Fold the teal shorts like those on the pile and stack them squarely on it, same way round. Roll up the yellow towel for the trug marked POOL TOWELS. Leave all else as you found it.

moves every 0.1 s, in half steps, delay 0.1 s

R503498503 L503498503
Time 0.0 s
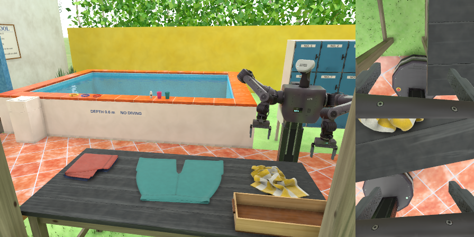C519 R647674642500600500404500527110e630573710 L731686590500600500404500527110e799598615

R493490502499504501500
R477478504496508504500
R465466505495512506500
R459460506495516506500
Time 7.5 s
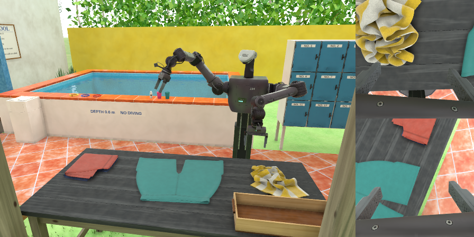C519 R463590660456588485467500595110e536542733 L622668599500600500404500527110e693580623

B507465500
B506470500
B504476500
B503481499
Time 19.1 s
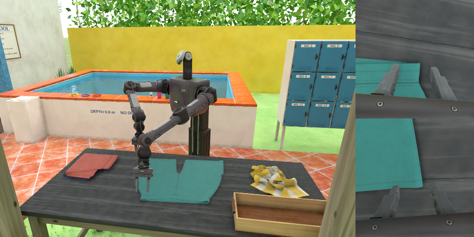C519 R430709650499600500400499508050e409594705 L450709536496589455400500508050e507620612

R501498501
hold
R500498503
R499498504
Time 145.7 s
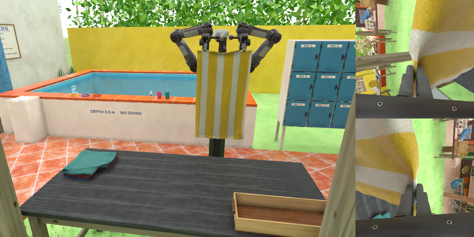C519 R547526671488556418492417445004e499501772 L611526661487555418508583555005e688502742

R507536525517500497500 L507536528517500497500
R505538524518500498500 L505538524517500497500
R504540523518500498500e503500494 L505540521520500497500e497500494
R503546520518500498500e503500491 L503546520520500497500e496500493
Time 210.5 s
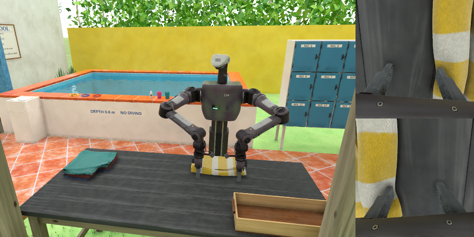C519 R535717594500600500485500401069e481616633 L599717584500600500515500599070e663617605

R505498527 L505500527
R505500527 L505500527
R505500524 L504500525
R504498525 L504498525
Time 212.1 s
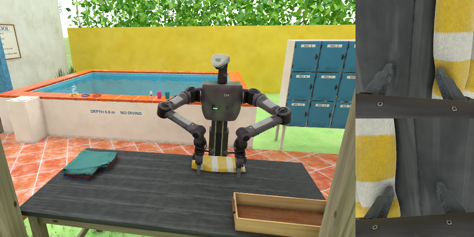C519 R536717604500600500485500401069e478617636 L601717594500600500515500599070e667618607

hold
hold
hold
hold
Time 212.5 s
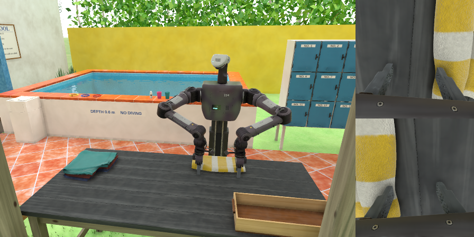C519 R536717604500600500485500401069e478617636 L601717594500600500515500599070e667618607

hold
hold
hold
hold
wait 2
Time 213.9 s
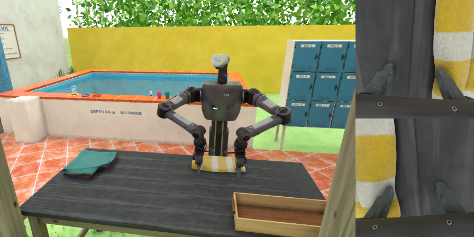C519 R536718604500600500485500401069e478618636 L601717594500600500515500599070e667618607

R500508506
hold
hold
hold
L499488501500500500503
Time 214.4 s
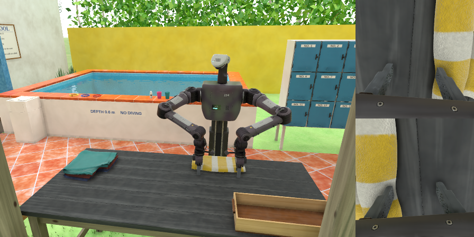C519 R537719605500600500485500401069e478618636 L601717594500600500515500599070e667618607

L500476500
L500474500e500484497
L500478503e500484497
L500482508
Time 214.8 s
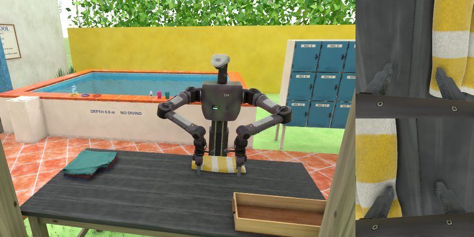C519 R537719605500600500485500401069e478618636 L601713594500600500515500599070e668616607

L503486517
L504488525503500500500
L504492531
L505494535504500498500
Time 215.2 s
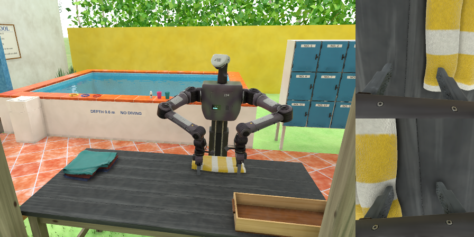C519 R537719605500600500485500401069e478618636 L601710597500600501515499599073e669615607

L507498537504500498500e499492499
L506502538504500498500e498482496
L506504538504500498500e497492497
L505508535506500500500e500500500
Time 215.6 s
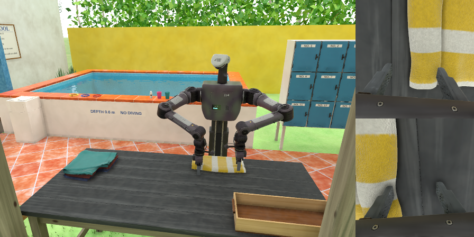C519 R537719605500600500485500401069e478618636 L602710605501600504515496599073e669613607

L504512528e501506501
L503514517
L502516510501500499500
L502520504
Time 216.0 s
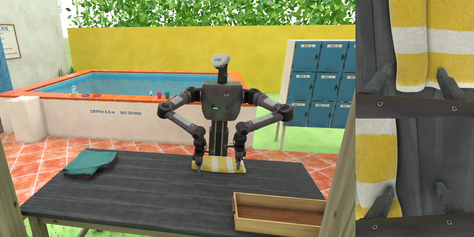C519 R537719605500600500485500401069e478618636 L603713610501600506515494599073e670614608

L499524501501500501500
L499526501
L501524501
L501514501
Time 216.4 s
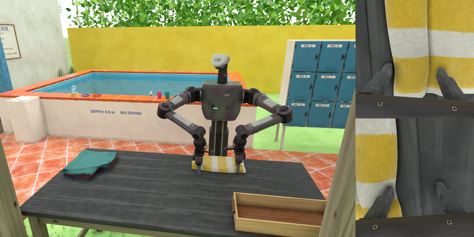C519 R537719605500600500485500401069e478618636 L603718611501600508515492599073e669617608

hold
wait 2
L500500503500500500497
hold
L499498499
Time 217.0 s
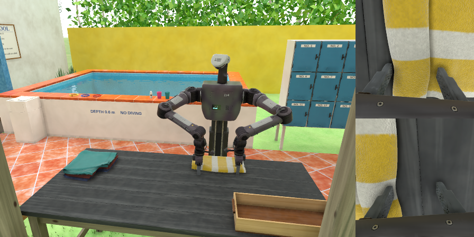C519 R537719605500600500485500401069e478618636 L603720611501600508515492599073e669618608

L498498496
L498498493501500499497
L498498493
L500498494503500500497
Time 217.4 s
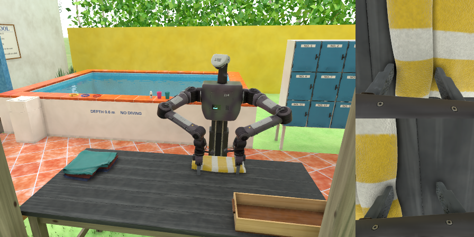C519 R537719605500600500485500401069e478618636 L603720609501600508515492598067e668618607

L500500494503500500500
L498500493504500498497
L497498494506500500500
R500502503 L498500493504500501497
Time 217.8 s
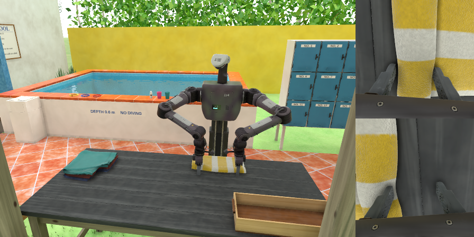C519 R537719605500600500485500401069e478618636 L603720608502599511515488598061e667618607

L498500493506500500500
L498500493507500498497
L498502490507500498500
L500502492510500498497
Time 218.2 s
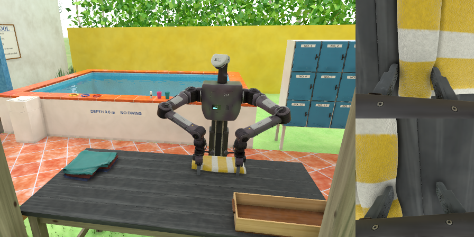C519 R537719605500600500485500401069e478618636 L603719606502599516515483597054e666618606

L498504487510500498500
L498504487508500500497
L500504486506500500500
L498504490500500500497
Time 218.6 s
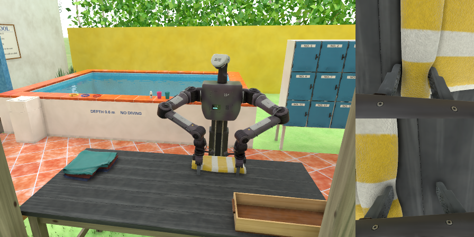C519 R537719605500600500485500401069e478618636 L602719605503597524515476596045e663618605

L498506490
L500504497499500501497
hold
L501504501500500500497
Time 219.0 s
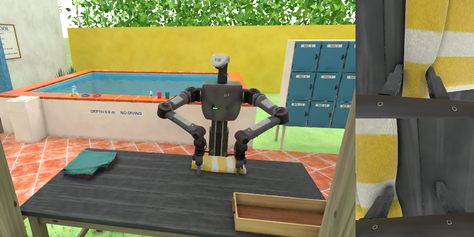C519 R537719605500600501485501401069e478618636 L602719604503597524515476596038e662618605

hold
L500502503500500500497
hold
L502502504500500500497
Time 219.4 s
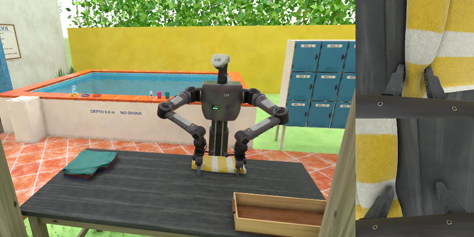C519 R537719605500600501485501401070e478618636 L602719603503597524515476596032e662618605

R500496500499500501505
R500488500 L500502503500500500497
R500482500
R500478500 L500500503500500500497
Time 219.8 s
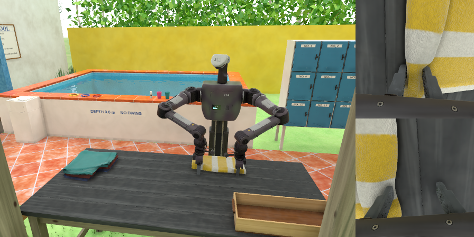C519 R537717605499600500485500401069e478618636 L602720603503597524515476596026e662618605

R500478500
R500480500e500486497 L502500504500500500497
R500482506e499488499
R502482510e497490500 L501500501500500500497
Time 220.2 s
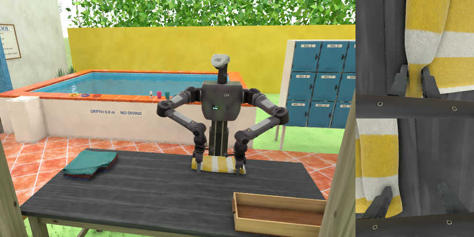C519 R536713605499600500485500401075e477615636 L602720604504597524515476596021e662618605

R502484516501500499500
R505488527504500498500 L500500503500500500497
R505490535504502498500
R507496539506500500500 L500500503500500500497
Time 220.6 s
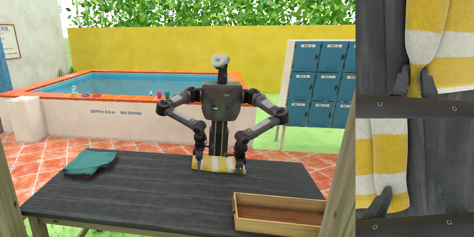C519 R537710609500600502485502401075e476614637 L602720604504597524515476596017e662618605

R506502541506500500500
R508508541506500500500 L501502501500500500497
R505512535
R504514523503500500500
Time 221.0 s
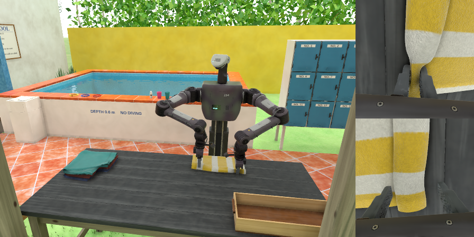C519 R539711617500600506485506401075e475615638 L602720604504597524515476596014e662618605

R502518510
R502522504503500500500
R501526501
R501530501
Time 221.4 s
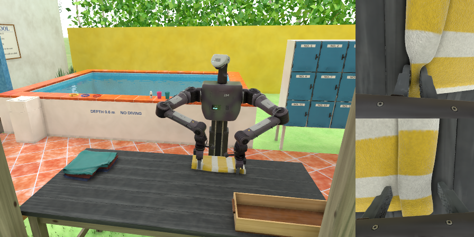C519 R539715619500600508485508401075e475617639 L602720604504597524515476596014e662618605

R500526503 L500500503
hold
hold
hold
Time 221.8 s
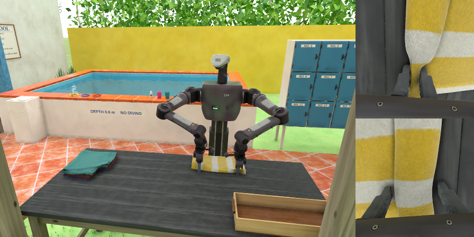C519 R539720619500600508485508401075e476620638 L602719604504597524514476596014e662618605

hold
R502500504500500500497
R502500504501500499500
R501500501
R500500497
R500500494503500500500
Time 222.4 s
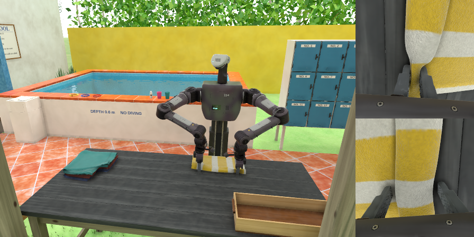C519 R539720619501600508485509402074e476620639 L602719604504597524514476596014e662618605

R498498493503500500497
R498500490503500500500 L501502501500500500497
R498500493504500498497
R500500492503500500500
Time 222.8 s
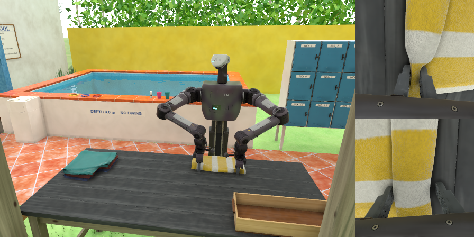C519 R539720618501599511485511402068e477620638 L602719604504597524514476596014e662618605

R500500492504500501497
R500502492506500500500e511492488
R498502490507500498497e510492490
R498502487507500498500e511502491
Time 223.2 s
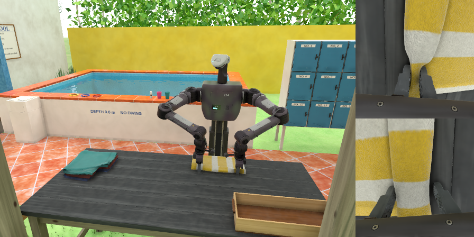C519 R538719617502599514485515402061e478619636 L602719604504597524514476596013e662618605

R498504487507500498497e511502491
R498504487508500500500e514496488
R498506490508500500497e516494485
R498506490506502500500
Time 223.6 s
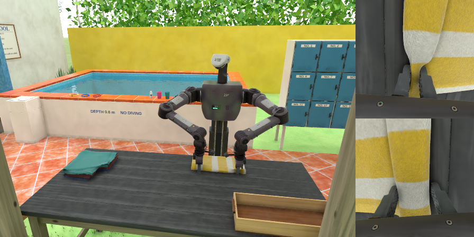C519 R538719615503598521486521403052e480618635 L602719604504597524514476596013e662618605

R500506494503502500497
R500508494500500500500
R499506499499500499497
hold
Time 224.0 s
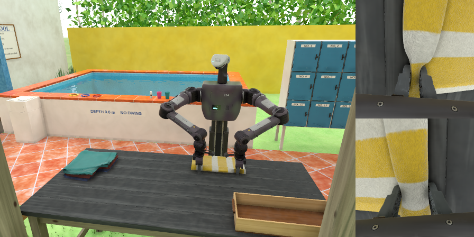C519 R538719614503597524485524404043e482618633 L602719604504597524514476596014e662618605

R499506501500500500497
hold
R500504503501500501497
hold
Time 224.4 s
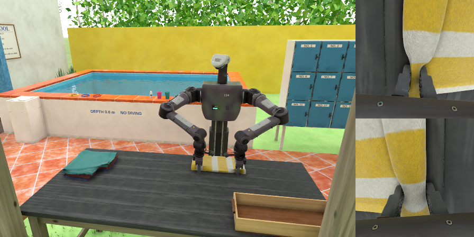C519 R538719613504597523485524404037e481618634 L602719604504597524514476596014e662618605

R502504504500500500497
hold
R500504506500500500497
hold
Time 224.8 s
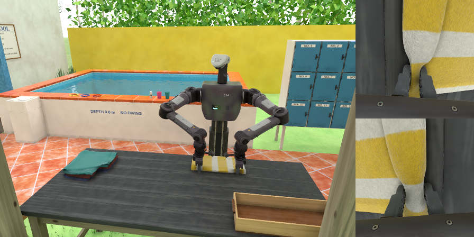C519 R538719613503597523485523404031e482618633 L602720604504597524514475596014e662618605

R500502506500500500497
hold
R499502504503498500497
hold
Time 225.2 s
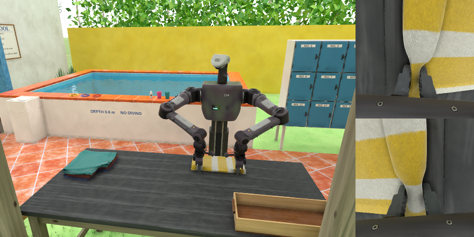C519 R538720613504597523485523404025e481618634 L602720604504597524514475596014e662618605

R500502503501500501497
hold
R500500503500500500497
R499498499497500500500 L500500497497500500500
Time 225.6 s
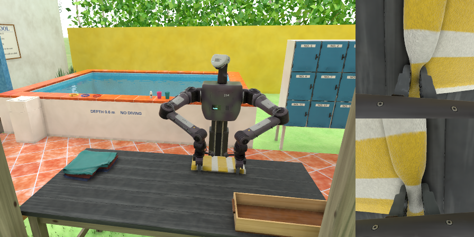C519 R538720613503597524485524404021e482618633 L602719604504597524514476596014e662618605

R497494489493500502497 L500496489492500500500
R497492480487500502500 L498492479487500502500
R496490475487500502497 L496490475486500503500
R496492472487500502500 L496492472487500502500e497488497
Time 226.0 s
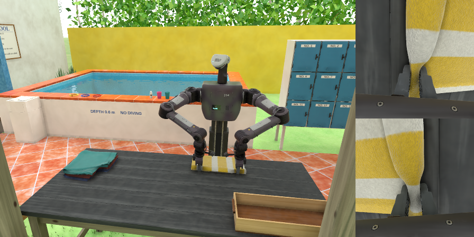C519 R538719611503598519485519403017e481617634 L602719601503598519515480597013e663617605

R496496472490500502497 L495496470490500502500e493488496
R495498470492500500500 L493498469490500502500
R495498468492500500500 L496498469492500500500
R495498468493500502500 L496498469493500502500
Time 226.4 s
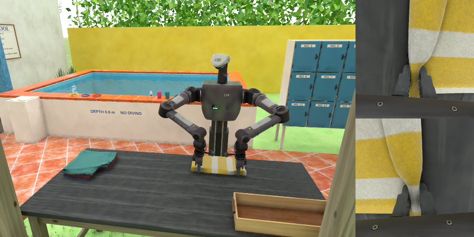C519 R537718605502599512485512402014e481616634 L601718595502599511515488598013e663615605

R495498468493500502500 L495498468493500502500
R495498468493500502500 L495498468492500500500
R495498468493500502500 L495498468492502500497
R496498466493500502500 L495498468493502502500
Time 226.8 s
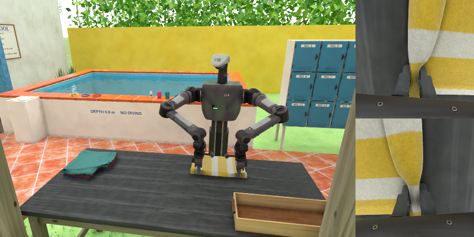C519 R535718597501600507485507401014e482615632 L600718587501600506515494599013e661615604

R496498466493500502500 L496498466496500502500
R495500468494500500500 L496500469496500502500
R496498469 L496500469494500500500
R496498472497500500500 L495498470
